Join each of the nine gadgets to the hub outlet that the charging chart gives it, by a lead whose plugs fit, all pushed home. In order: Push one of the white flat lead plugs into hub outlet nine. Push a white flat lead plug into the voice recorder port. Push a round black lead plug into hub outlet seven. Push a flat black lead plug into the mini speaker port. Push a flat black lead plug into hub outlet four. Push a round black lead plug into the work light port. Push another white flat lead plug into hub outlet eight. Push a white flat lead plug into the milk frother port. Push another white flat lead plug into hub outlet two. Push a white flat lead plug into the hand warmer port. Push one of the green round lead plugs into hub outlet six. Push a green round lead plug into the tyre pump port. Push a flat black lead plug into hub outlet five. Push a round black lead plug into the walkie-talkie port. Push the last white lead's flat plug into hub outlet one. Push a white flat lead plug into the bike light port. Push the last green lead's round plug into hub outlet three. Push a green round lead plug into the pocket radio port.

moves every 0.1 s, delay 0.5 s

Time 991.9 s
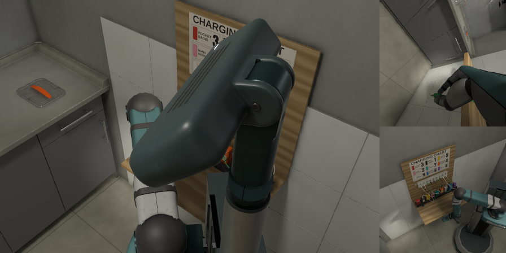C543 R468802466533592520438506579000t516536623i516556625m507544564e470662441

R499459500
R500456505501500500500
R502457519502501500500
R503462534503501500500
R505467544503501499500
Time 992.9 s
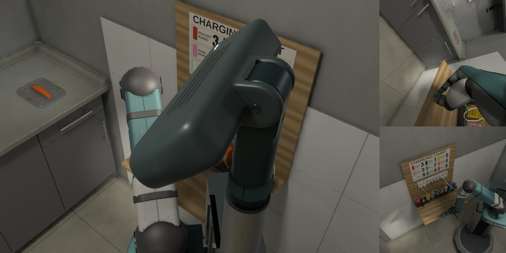C543 R466770471532592521439503579000t516536623i516556625m507545563e472632426

R505472549504501499500
R505473549504501499500
R505475549505501499500
R505477548505500499500
R507483547504500499500
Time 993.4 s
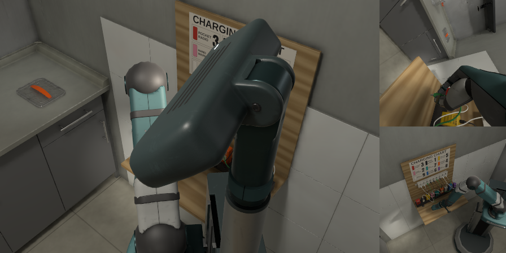C543 R468754498534590528440498580000t516536623i516556625m507545563e475627423

R508490547504501499500
R510503545504501499500
R511514540503501498500
R509522528
R505526516
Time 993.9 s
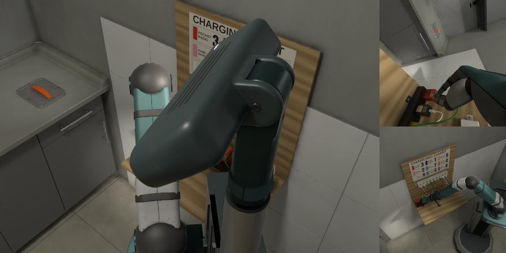C543 R471740524536587534441493581000t516536623i516556625m507545563e477630426

R501523506
R500517501
R500509500501500500500
hold
hold
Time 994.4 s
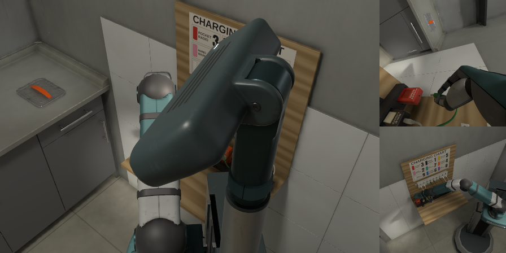C543 R477743546538585537442491581000t516536623i516556625m507545563e479645435

R499500499
hold
hold
hold
Rt499508498
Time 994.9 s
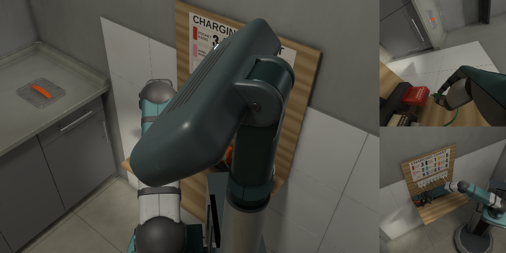C543 R477750548539584538443490581000t516536623i516556625m507545563e480651438

hold
hold
hold
hold
hold
hold
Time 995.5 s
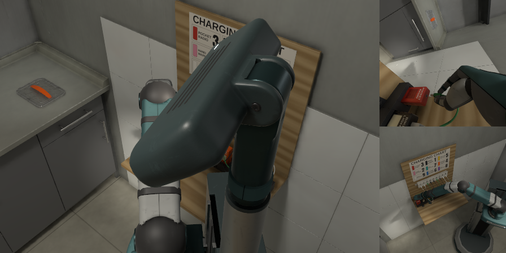C543 R477750548539584538442490581000t515536624i516556625m507545563e479651438

R501506499503499499500t501510496i501489496
R502511499505499498500t501511496
R501510499504499499500i502488496
R500506499
R500503499
R500503500
hold
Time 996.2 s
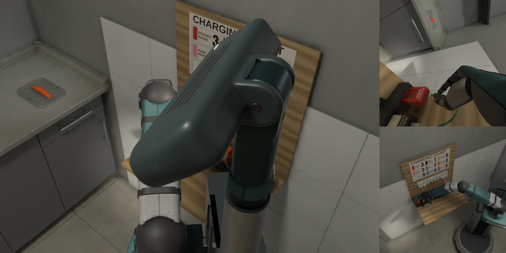C543 R477751548539583539442489581000t515536624i516556625m507545563e480652438

hold
hold
R500502499t501512496i502487495
R500504499t502512496
R500504499i503486495
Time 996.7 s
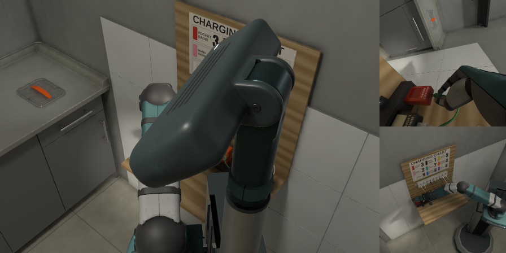C543 R477754548539582542441487580000t515537623i516556625m507545563e480654439

R500505499
Ri502486495
hold
hold
hold
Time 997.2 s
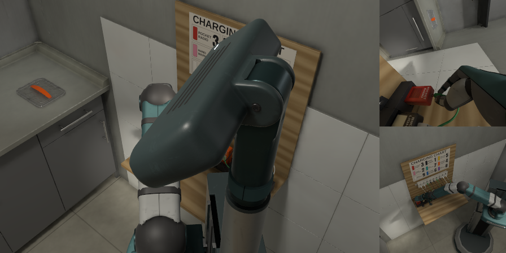C543 R477754548539582543441487580000t514537623i516556625m507545563e480654439

R501504501t503516494i503481492
R501505501t504517494i504480492
R501506500t504518493i504480491
R500506500
hold
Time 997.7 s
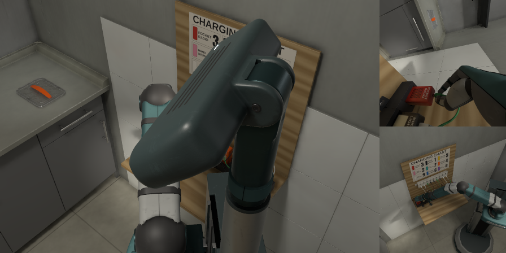C543 R477755547539581543441486580000t514537623i516557625m507545563e479654439

hold
hold
R500507500
R500508500
R500509499
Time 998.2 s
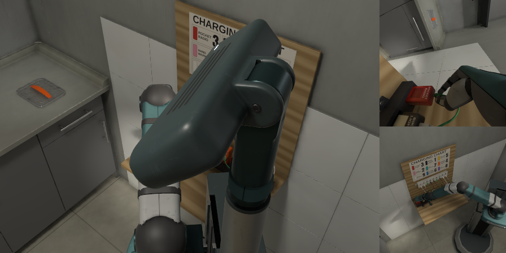C543 R477755548539581543441486580000t514537623i516556625m507545563e479655439

R500509499
R500509499
Rt506516494
hold
hold
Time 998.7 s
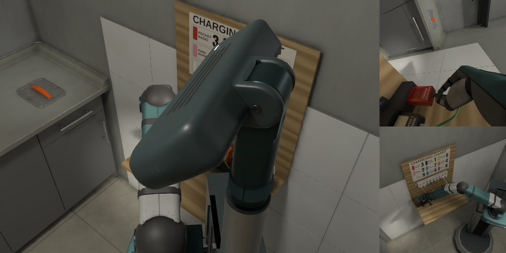C543 R477756548539581543441486580000t513538623i516556625m507545563e479655439

R501509499
R501510499
R501511499t508516494
R501508499
R500505498
R500506499
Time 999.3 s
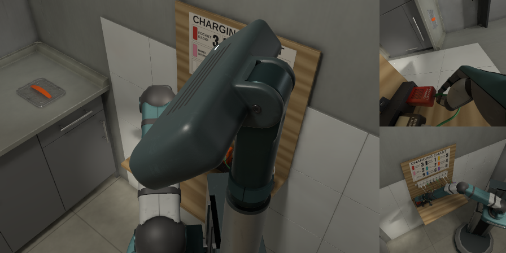C543 R477756548539581543441486580000t512538622i516557625m507545563e479655440

hold
hold
R500505500
R500504502
R501502503
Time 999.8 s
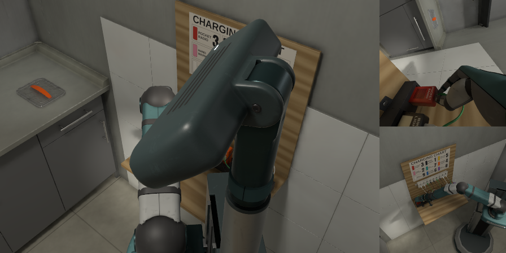C543 R477758547539581543441486580000t514538623i516556625m507545563e479656440

R501501504
hold
hold
hold
Rt502509497i501490496
Rt499500500i500499500
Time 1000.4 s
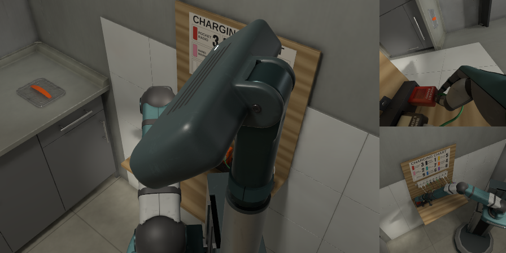C543 R477757548539582542441487580000t515537623i516556625m507545563e480656440

Rt500498500i500502500
Rt501496500i500504500
hold
Rt501498500
hold
Rt502498500
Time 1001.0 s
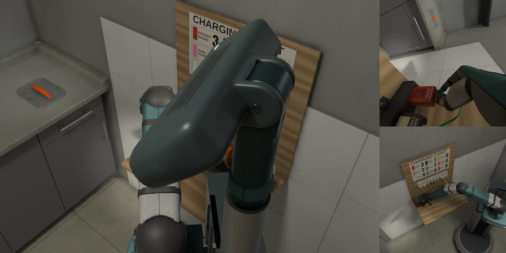C543 R477757549539582542441487580000t514536623i516556625m507545563e480657440

hold
Rt502498501
R500500500t502498501
R500499500
R500497500
R500494499t501498501
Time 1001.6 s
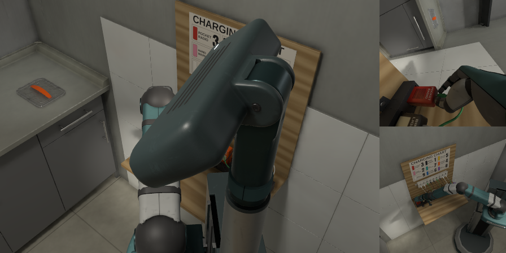C543 R477757549539582542441487580004t514534623i516560625m507545563e480657440

R500492499t499500500i499502500m500500502
R501491499t499500500m500500504
R501491500t499500500i499502500m500499504
R501492499m500499507
R501493499t500499501i500501500m500500504
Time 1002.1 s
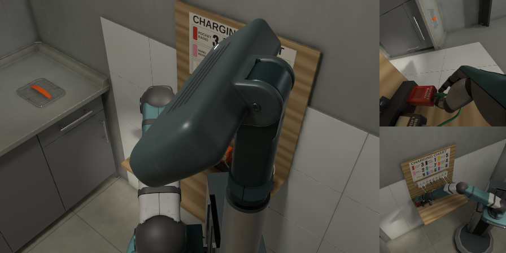C543 R478757549539582542441487580006t516532623i516560625m507545563e480656440

R501494499m500501504
Rm500500502
R500499500m499500502
Rm499500502
hold
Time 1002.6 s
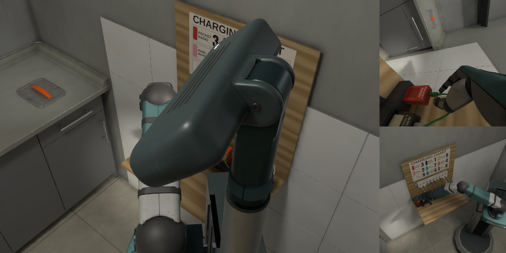C543 R478753548539582542441487580007t515531624i515563625m507544568e480653439

Rm500500502
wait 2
R499500500t500505500i500496500
R498501500
R498501500t500505500i501495500
R499500500t500504500i501495500
Rt500505499i500496499
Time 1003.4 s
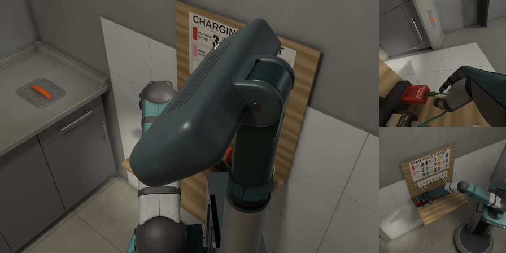C543 R478751548540582542441487580009t515530625i515563625m506544574e480652438

Rt501515495i502486495m500500497
Rt500505498i500495498m500500499
R500501500t501510496i502490496m500500497
R500502500t501515494i503485494m500500497
R500502500
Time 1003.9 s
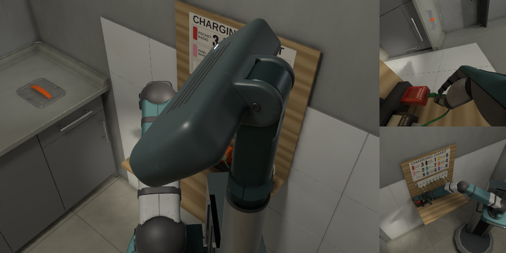C543 R477751548539582542441487580000t515537625i516557625m506544574e480652438

Rt501513495i502486494m500500497
Rt501514495i501486494m500500497
Rt500512495i501487494m500500497
Rt501510496i502489495m500500497
R500502499m500500497
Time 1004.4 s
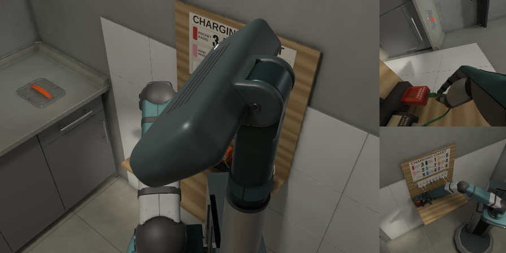C543 R477751548539582542441487580000t516542623i518553624m506544570e480652438

R500503499t501511496i502487495m500500497
R501504499
R501505499m500501498
R500506499t501512495
R500506499
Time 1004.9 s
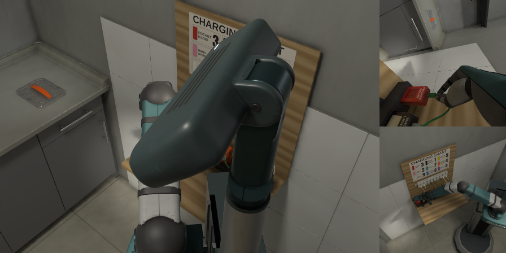C543 R477752548539582542441487580000t516543623i517553624m506544566e480652438

R500506499
hold
hold
R500507499
R500508499
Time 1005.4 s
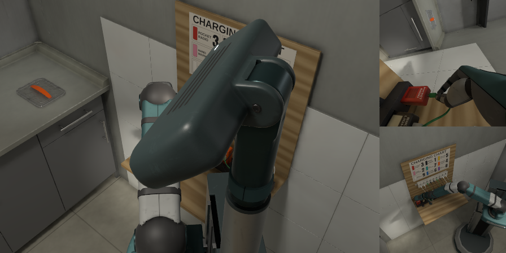C543 R477752548539581543441486580000t515543623i517553624m506545563e480652438

R500509499
R500510499
hold
hold
hold
R500510500
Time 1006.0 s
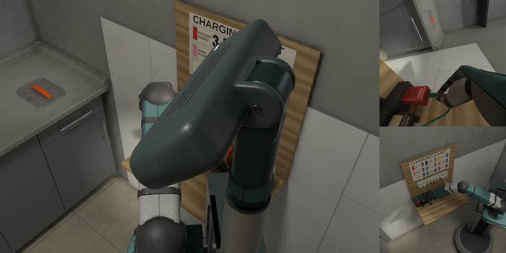C543 R477752548539581543441486580000t515543623i517553624m506545563e480652439

R501511500
R501511500
R500509499
hold
hold
R500509499
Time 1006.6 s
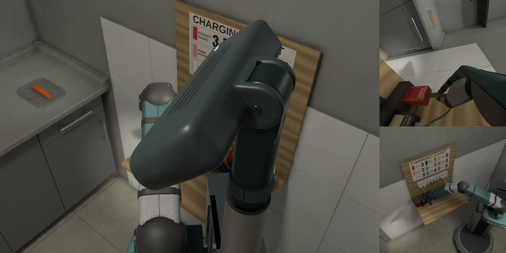C543 R477753548539581543441486580000t515543623i517553624m506545563e480653439

hold
hold
R500510499
hold
hold
R500510500
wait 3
R500509499t502509496i502489495m500500501
R500507499t501499500i501499499m500500503
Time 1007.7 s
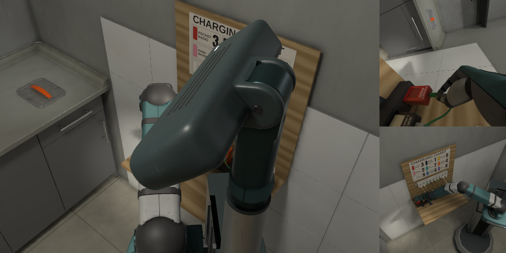C543 R478753548539581543441486580000t515543622i516553624m506545563e480653439

R500505499t500487502i499510501m500497507
R500502500t500483502i499514501m500498509
R500499500t501483502i498513501
R500495500t501491500m500501505
R499495499t500498500i499502500
R498495498m500500501
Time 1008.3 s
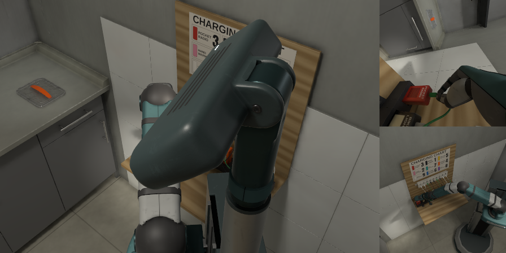C543 R478753548539581543441486580000t515543622i517555624m506545565e480653439

R497492496i500499500
R495488494
R493486492500499500500
R492484492500499501500
R494487493
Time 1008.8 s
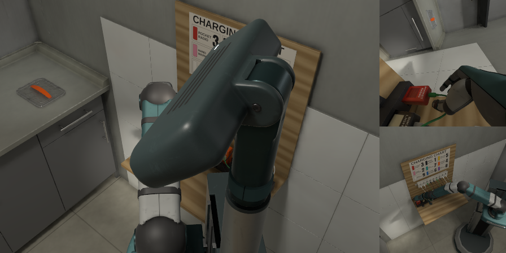C543 R477752548539582542441487580016t515525624i515568625m506544574e480652438

R496491495
R498495498
hold
R500500500
hold
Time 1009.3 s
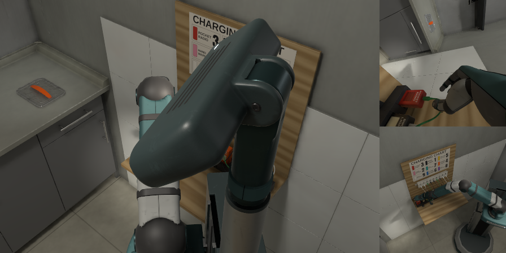C543 R474745544538582543441486579015t515526624i515568626m506543574e478646436

R500499499t500494500i500506500
R498496498t500482500i500518500
R496492495t500478500i500522500
R495486490500499500500
R495482484
R497480478501500501500
R499481472502500501500
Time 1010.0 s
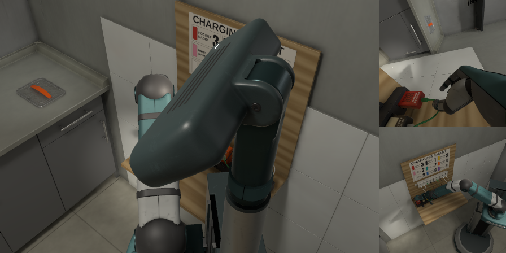C543 R473743543538582543440486579016t515525624i515569626m506543574e478643434

R501482468502500500500
R503482466502500500500
R504482466502500500500
R504482465502500500500
R504482465502500500500
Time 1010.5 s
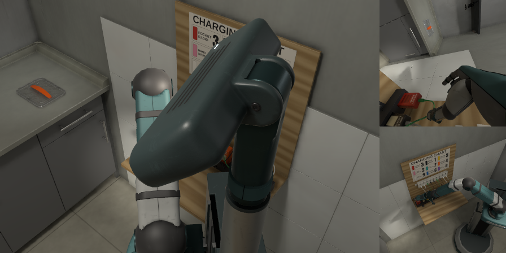C543 R471736537537582544440485578049t515503624i515591626m506543574e477634429

R503482466502500500500
R503486472
R503490480501500499500
R502495490
hold
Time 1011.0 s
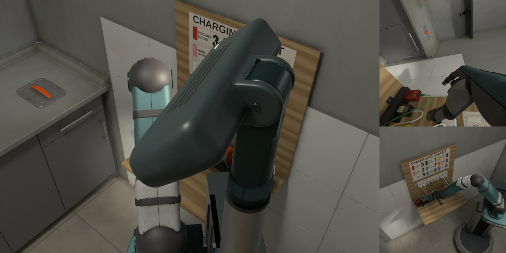C543 R472726519536580548439481577049t515503624i515591626m506543574e478620416

hold
hold
Rt500488500i500512499
R500500500500500500500t500485499i500514499
Ri500511498
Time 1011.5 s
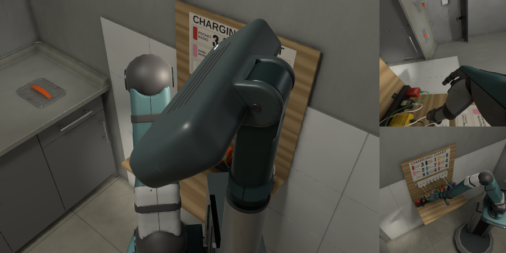C543 R473719506536578551439479576049t515503624i515591626m506543574e479612406

hold
hold
hold
hold
hold
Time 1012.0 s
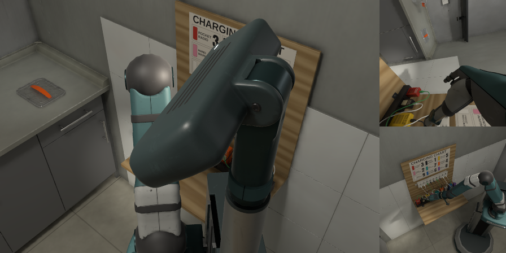C543 R473719506536578550439479576068t515491624i515604624m506543574e479612406

hold
hold
hold
hold
hold
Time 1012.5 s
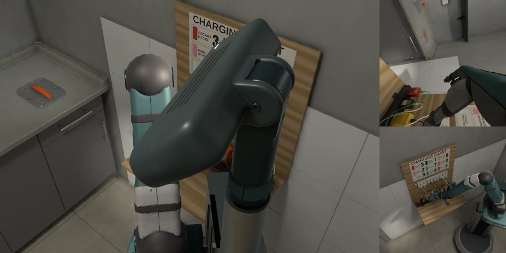C543 R473719506536578550439479576070t515488623i515603625m506543574e479612406

hold
hold
hold
hold
hold
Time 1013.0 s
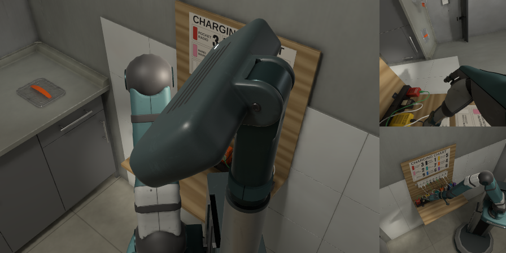C543 R473719506536578550439479576070t515488623i515603625m506543574e479612406

done
